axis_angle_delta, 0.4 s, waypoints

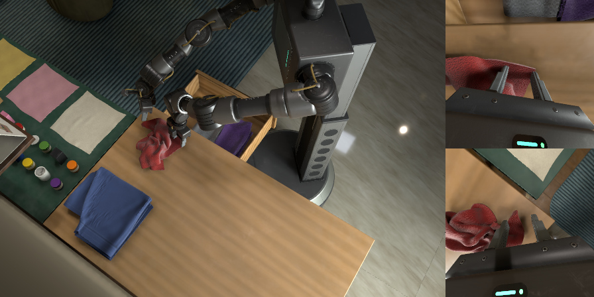R 702 -69 883, 27 3 -96, 13 -99 0, 47. L 561 51 816, 12 8 -99, -55 83 0, 47. Base. Camera 443 972 2482, -4 -45 -89, -99 13 -3

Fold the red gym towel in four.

right position: 0.0 0.0 -0.1
left position: 0.1 -0.2 -0.2; rotation: 0.63 0.75 0.20 0.1; gripper: 3.7
base: 0.0 0.0 0.0
